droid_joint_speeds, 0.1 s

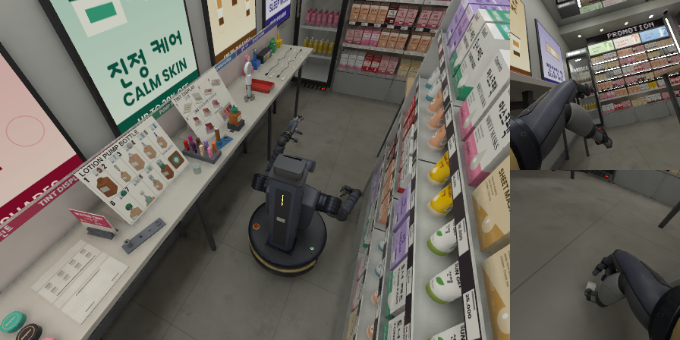R joints 28 15 5 51 51 -54 -31, 630 -285 42, 0 38 -92, 99 14 5, 19, tips 15 23 124, 15 70 125, 6 44 73, -10 40 66, -22 40 59. L joints 48 8 -8 122 12 -66 29, 611 132 655, 82 -41 -41, -50 -16 -85, 96, tips 15 12 123, 21 -106 124, 4 -106 125, -13 -107 122, -28 -104 102. Torso joints 51. Base. Camera -854 -199 1731, 62 31 -72, 42 -91 -3

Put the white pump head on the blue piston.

[0.00, 0.00, 0.00, 0.00, 0.00, 0.00, 0.00, 0.75, 0.000, 0.000, 0.000, 0.000, 0.000, 0.000, 0.000, 0.000, 0.000, 0.000, 0.000, 0.000, 0.000, 0.000, 0.000, 0.00, 0.00, 0.00, 0.00, 0.00, 0.00, 0.00, 0.00, 0.000, 0.000, 0.000, 0.000, 0.000, 0.000, 0.000, 0.000, 0.000, 0.000, 0.000, 0.000, 0.000, 0.000, 0.000, 0.000, 0.000, 0.000, 0.00]
